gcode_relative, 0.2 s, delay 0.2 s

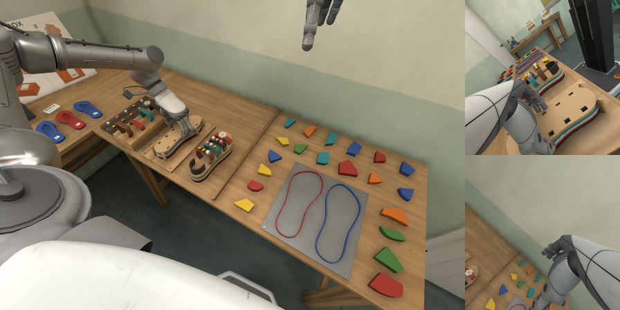R 545 69 437, 0 0 -100, 100 0 0, 104, tips 9 -10 133, 25 112 135, 7 113 135, -11 113 131. L 526 433 47, -1 -2 -100, 14 99 -2, 60, tips 11 -5 133, 26 -79 135, 7 -83 135, -11 -47 60. Base. Head 24 52. Camera 124 34 577, 56 25 -79, 41 -91 0

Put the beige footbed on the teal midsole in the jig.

T2 G91 G1 X-0.3 Y-0.7 Z-1.0 A0.0 B0.0 C0.0 S59.2
T2 M100 (thumb) -1.0 9.1 0.0
T2 M100 (index) 0.0 -4.0 0.9
T2 M100 (middle) 0.0 -4.1 1.0
